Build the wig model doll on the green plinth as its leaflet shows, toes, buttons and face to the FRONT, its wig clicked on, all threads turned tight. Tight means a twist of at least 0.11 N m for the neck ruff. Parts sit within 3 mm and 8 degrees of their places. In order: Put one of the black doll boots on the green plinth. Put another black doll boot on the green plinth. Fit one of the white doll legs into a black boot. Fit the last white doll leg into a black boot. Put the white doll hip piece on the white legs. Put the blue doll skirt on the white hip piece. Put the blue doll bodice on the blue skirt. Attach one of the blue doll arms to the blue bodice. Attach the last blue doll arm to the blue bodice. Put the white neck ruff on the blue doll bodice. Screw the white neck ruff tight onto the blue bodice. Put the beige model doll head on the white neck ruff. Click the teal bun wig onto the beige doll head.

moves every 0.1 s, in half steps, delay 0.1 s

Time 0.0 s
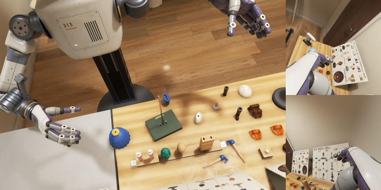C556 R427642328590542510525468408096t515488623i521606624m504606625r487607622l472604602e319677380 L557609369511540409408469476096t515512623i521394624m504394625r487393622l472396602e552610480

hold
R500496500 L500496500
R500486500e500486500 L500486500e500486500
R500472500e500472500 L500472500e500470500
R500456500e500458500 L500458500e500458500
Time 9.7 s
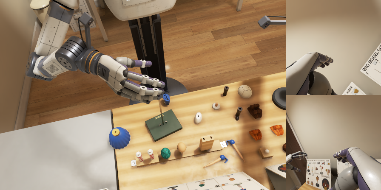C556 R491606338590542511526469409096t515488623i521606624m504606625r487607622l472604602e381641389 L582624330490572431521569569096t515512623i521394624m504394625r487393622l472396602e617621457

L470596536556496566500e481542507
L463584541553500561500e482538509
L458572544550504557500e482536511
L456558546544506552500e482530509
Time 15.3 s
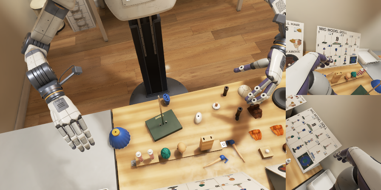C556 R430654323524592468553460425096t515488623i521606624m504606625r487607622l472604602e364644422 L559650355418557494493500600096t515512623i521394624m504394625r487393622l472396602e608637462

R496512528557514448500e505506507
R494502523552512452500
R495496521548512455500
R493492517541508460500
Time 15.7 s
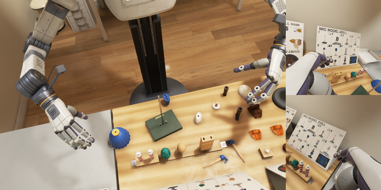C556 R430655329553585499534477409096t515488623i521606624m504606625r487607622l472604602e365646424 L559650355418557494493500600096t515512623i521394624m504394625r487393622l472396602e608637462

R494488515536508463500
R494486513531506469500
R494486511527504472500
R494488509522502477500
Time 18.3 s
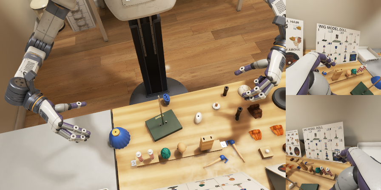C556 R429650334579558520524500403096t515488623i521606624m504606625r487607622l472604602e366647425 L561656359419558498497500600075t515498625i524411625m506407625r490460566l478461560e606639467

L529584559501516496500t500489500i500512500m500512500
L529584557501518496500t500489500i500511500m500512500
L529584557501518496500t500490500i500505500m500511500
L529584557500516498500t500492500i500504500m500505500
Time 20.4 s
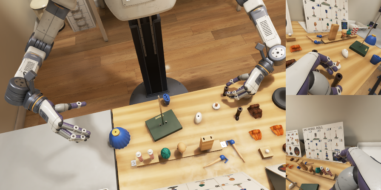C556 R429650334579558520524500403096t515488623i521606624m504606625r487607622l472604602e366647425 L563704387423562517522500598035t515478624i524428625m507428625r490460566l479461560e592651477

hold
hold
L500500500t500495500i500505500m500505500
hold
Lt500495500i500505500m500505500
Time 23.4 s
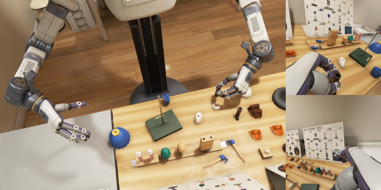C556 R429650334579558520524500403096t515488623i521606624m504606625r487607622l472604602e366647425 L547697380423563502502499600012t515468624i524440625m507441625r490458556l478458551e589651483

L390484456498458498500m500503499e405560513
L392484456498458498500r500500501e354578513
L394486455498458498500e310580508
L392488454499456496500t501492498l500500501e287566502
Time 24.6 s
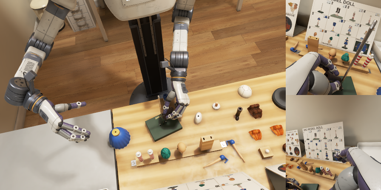C556 R429650334579558520524500403096t515488623i521606624m504606625r487607622l472604602e366647425 L495695356440566455441501581011t515467624i523442625m507440626r490457557l478458552e524670479

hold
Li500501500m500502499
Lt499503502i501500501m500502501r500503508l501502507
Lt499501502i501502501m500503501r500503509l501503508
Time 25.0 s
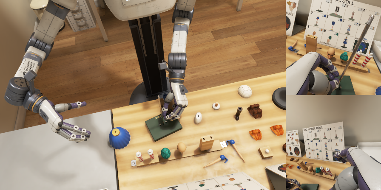C556 R429650334579558520524500403096t515488623i521606624m504606625r487607622l472604602e366647425 L494695355440566455441501581001t516461622i523444624m507445624r490457557l478459552e524670479

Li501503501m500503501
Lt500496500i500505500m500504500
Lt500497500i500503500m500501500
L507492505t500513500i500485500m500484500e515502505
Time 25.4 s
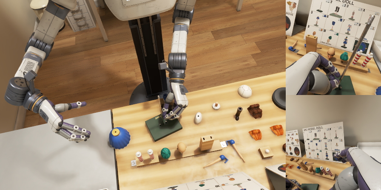C556 R429650334579558520524500403096t515488623i521606624m504606625r487607622l472604602e366647425 L495695355440566455441501581000t515460624i524448626m507448625r490460566l479461560e524670479

L520478515t500518500i500482500m500480500e539502508
L531466523i500485500e563502514
L536460528i500492500e573502514
L534462526e573500510
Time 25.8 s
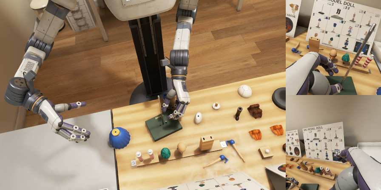C556 R429650334579558520524500403096t515488623i521606624m504606625r487607622l472604602e366647425 L498691358440566455441501581031t515477624i524431626m507429625r490460566l479461560e534670481

L529468521e570498505
L518478513e551498500
Le527500498
hold
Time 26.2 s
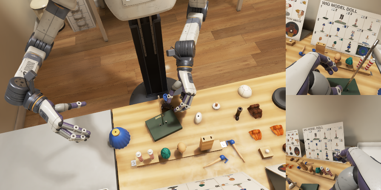C556 R429650334579558520524500403096t515488623i521606624m504606625r487607622l472604602e366647425 L503685362440566455441501581035t515478624i524428626m507429625r490460566l479461560e544670482

hold
L502474500e525502486
L508448501e551502472
L534436503e571496473
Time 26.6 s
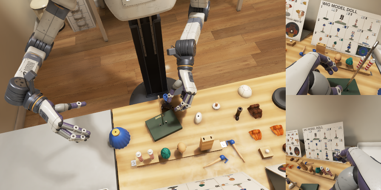C556 R429650334579558520524500403096t515488623i521606624m504606625r487607622l472604602e366647425 L504682362440566455441501581035t515478624i524428626m507429625r490460566l479461560e548670479

L560446508e575488488
L565464509e566484503
L551480508e552486506
L528494504
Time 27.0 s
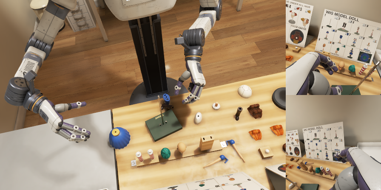C556 R429650334579558520524500403096t515488623i521606624m504606625r487607622l472604602e366647425 L514673364440566455441501581035t515478624i524428626m507428625r490460566l479461560e560668478

hold
hold
L500500500
hold
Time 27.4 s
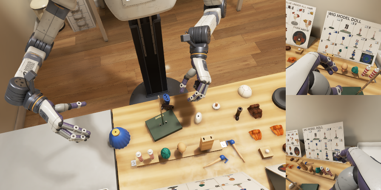C556 R429650334579558520524500403096t515488623i521606624m504606625r487607622l472604602e366647425 L516672364440566455441501581035t515478624i524428626m507428625r490460566l479461560e562668478

R500496500 L500496500
R500484500e500484500 L500486500e500484502
R500468500e500468500 L500468500e500466502
R500452500e500452500 L500452500e500452500
R500442500e498448498 L500442500e501452496
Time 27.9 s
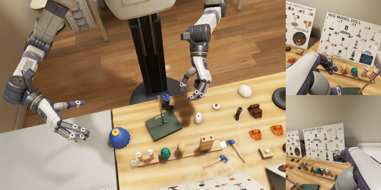C556 R429646334579558520524500403096t515488623i521606624m504606625r487607622l472604602e366642425 L516668364440566455441501581035t515478624i524428626m507428625r490460566l479461560e562662478

R500442500e498448498 L500442500e501452496
R500446500e498450500 L500446500e500452498
R500452500e500452500 L500452500e500454500
R500454500e500454500 L500454500e500454500
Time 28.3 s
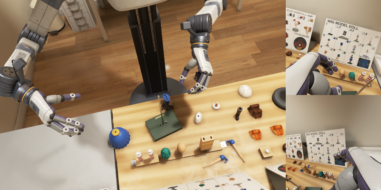C556 R429635334579558520524500403096t515488623i521606624m504606625r487607622l472604602e365632424 L516658364440566455441501581035t515478624i524428626m507428625r490460566l479461560e562653478

R500454500e500454500 L500454500e500452502
R500458500e502454502 L500458500e500452502
R500466500e503458505 L500466500e499452506
Re504474503 L500480500e499468506
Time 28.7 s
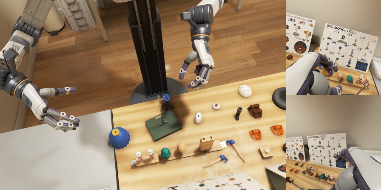C556 R429626334579558520524500403096t515488623i521606624m504606625r487607622l472604602e366623425 L516649364440566455441501581035t515478624i524428626m507428625r490460566l479461560e562644478

Le499486504
hold
R500498500
hold
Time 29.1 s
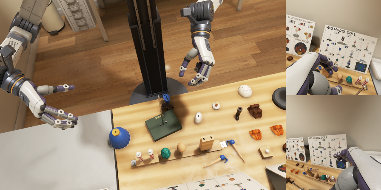C556 R429625334579558520524500403096t515488623i521606624m504606625r487607622l472604602e366622425 L516648364440566455441501581035t515478624i524428626m507428625r490460566l479461560e562642479

hold
Lt500501500i500499500
Lt500506501i499492501m499507496
Lt500518502i496480502m498519482
Lt500527500i494474499m499527462
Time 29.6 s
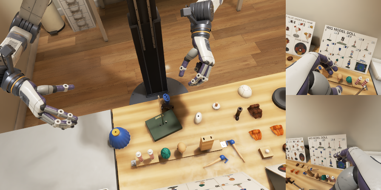C556 R429625334579558520524500403096t515488623i521606624m504606625r487607622l472604602e366622425 L516647364440566455441501581039t515482625i524423627m506433622r490460566l479461560e562642479

Lt500527497i494476496m501517462
Li495486496m501506472
hold
Lm500501494
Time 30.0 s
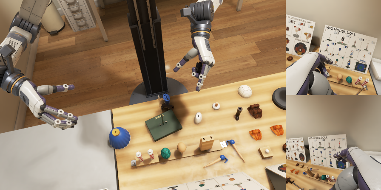C556 R429625334579558520524500403096t515488623i521606624m504606625r487607622l472604602e366622425 L516647364440566455441501581071t515511623i516395624m506456579r490460566l479461560e562642479

Lm500501497
hold
hold
hold
hold
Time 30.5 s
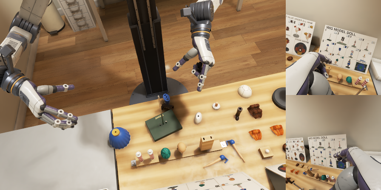C556 R429625334579558520524500403096t515488623i521606624m504606625r487607622l472604602e366622425 L516647364440566455441501581072t515512623i516394624m506457575r490460566l479461560e562642479

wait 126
L493514503508488503500t500486502i499514502
L489528508515476505500t500482502i499518502e429514511
L484540512521466507500t500485501i500515501e426514506
L484540510523464506500t500489500i500511500e451510492
L484542510523464508500t500488500i500511500e469510481
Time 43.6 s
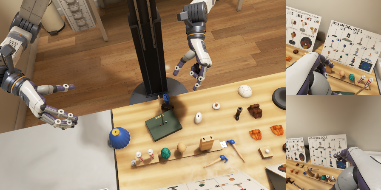C556 R429625334579558520524500403096t515488623i521606624m504606625r487607622l472604602e366622425 L514653365445569453430492570045t515495625i515413626m506457575r490460566l479461560e550645480

L487542508523464508500t500487500i500511500e476510472
L486542510523464508500t500489500i500511500e483512467
L484540510523462506500t500492500i500506500e484510461
L482540509523464506500t500498500i500504500e487510457
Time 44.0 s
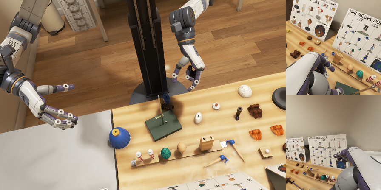C556 R429625334579558520524500403096t515488623i521606624m504606625r487607622l472604602e366622425 L512661367453573451416478549024t515481625i515426626m506457574r490460566l479461560e546647474

L485540508523464506500t500501500i500502500e489508454
L485542508523464508500t500499500e490508450
L487540508523464508500e474506457
L485540508525464508500e452506470
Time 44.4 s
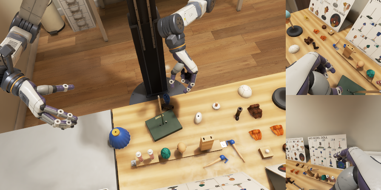C556 R429625334579558520524500403096t515488623i521606624m504606625r487607622l472604602e366622425 L509669369461579452408469524022t515479625i515428626m506457574r490460566l479461560e544648466

L484540510525464508500e436504482
L484542510523464508500e434500483
L484542510523464506500e451500476
L485540508523464506500e472500461
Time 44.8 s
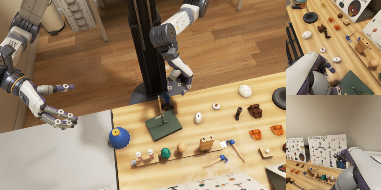C556 R429625334579558520524500403096t515488623i521606624m504606625r487607622l472604602e366622425 L506677371468584456408462496021t515478625i515428626m506457574r490460566l479461560e533649462

L487540506523464508500e490502452
L487542506523464508500e498500449
L487542508523464508500e498498451
L485540508523464508500e498496451
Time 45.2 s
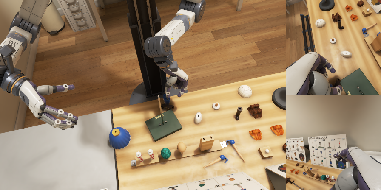C556 R429625334579558520524500403096t515488623i521606624m504606625r487607622l472604602e366622425 L504685372474589462414461468021t515478625i515428626m506457574r490460566l479461560e531649453

L485540508523464508500e497496453
L485540508525464508500e499496453
L487540506523466508500e499494457
L489534504521470507500e500494464
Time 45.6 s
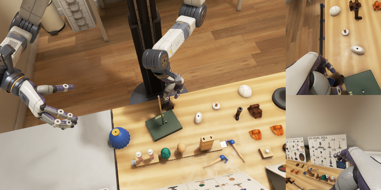C556 R429625334579558520524500403096t515488623i521606624m504606625r487607622l472604602e366622425 L501693374478593470427464442021t515478625i515428626m506457574r490460566l479461560e531648444

L491528505517474507500e502496472
L495516505e503498482
hold
hold
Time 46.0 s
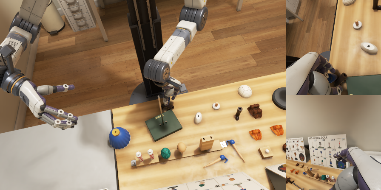C556 R429625334579558520524500403096t515488623i521606624m504606625r487607622l472604602e366622425 L499698375478595476437467429021t515478625i515428626m506457574r490460566l479461560e531647440

L500502500500500500500
hold
hold
L500516498502500502500e509500491
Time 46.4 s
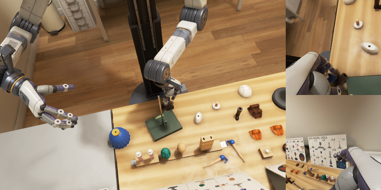C556 R429625334579558520524500403096t515488623i521606624m504606625r487607622l472604602e366622425 L499698375478595476437467429021t515478625i515428626m506457574r490460566l479461560e531647440

L499530496501498504500e519498483
L499540494e526496478
L497536493e522496479
L499532496e513498484
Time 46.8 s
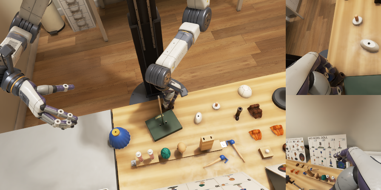C556 R429625334579558520524500403096t515488623i521606624m504606625r487607622l472604602e366622425 L499705374477594476439467428021t515478625i515428626m506457574r490460566l479461560e535647437

L496524497
L496516499
hold
hold
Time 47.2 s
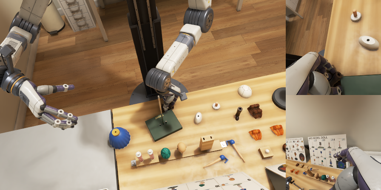C556 R429625334579558520524500403096t515488623i521606624m504606625r487607622l472604602e366622425 L499708374477594476439467428021t515478625i515428626m506457574r490460566l479461560e535646436

hold
Lt500494500i500507500
hold
Lt500494500i500507500
Lt500494500i500507500
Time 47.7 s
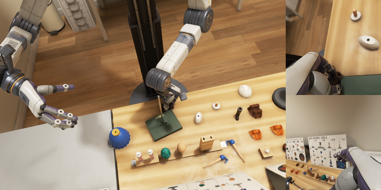C556 R429625334579558520524500403096t515488623i521606624m504606625r487607622l472604602e366622425 L499708374477594476439467428012t515472625i515435626m506457574r490460566l479461560e535646436

Lt500495500i501507500
Lt500494500i501507500
Lt500497499i500504499
Lt501493498i501508497m500500499r500500499l500499499
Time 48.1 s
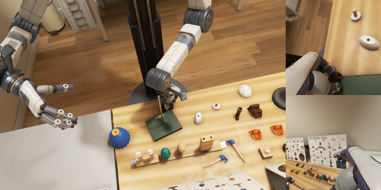C556 R429625334579558520524500403096t515488623i521606624m504606625r487607622l472604602e366622425 L499708374477594476439467428006t515469625i516439627m506457574r490460566l479461560e535646436

Lt501489496i502512495m500500497r500500497l501500497
Lt501487496i502513496l501500497
L500492500i502512496m500500497r500500497l501500497
L500478500m500500497r500500497l501500497
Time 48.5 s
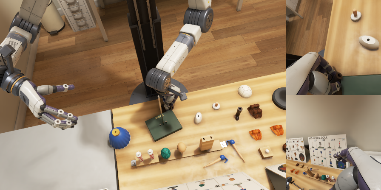C556 R429625334579558520524500403096t515488623i521606624m504606625r487607622l472604602e366622425 L499708374477594476439467428005t515468624i516440626m506456571r490460563l479461557e535646436

L500470500m500500497r500500497
L500468500m500500497r500500497l500500498
L500476500
Lm500500497r500499497l500499498
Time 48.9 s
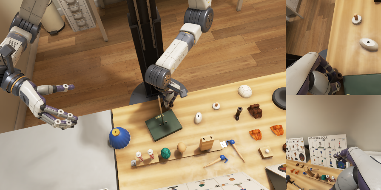C556 R429625334579558520524500403096t515488623i521606624m504606625r487607622l472604602e366622425 L499702374477594476439467428005t515468624i516441626m506456568r490460559l479461554e535647436

hold
Lm500500497l500499498
hold
L500498498500502500500t502489497m500499497r499499499l500499499
L496492497494512497500t502490497i502510496
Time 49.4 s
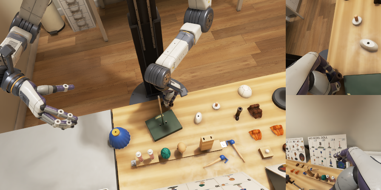C556 R429625334579558520524500403096t515488623i521606624m504606625r487607622l472604602e366622425 L499702374477594476439467428005t515468624i516441626m506456564r490459557l479460552e535647436

L491486494487524494500i501509497r500498499l500499499
L489482494481534493500t501491497
R500500500 L489480492481536493500t501492498
L489480492481538491500e529498495
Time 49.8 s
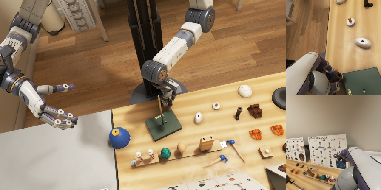C556 R429625334579558520524500403096t515488623i521606624m504606625r487607622l472604602e366622425 L497699373476593472427464443006t516468624i516440626m506455563r490457556l478458551e538647437

L487480490481538491500i501509497m500500501l500500501e528496490
L487480490479536491500t501492498i501508498e530496493
L487478490479536493500
L489478492479536493500
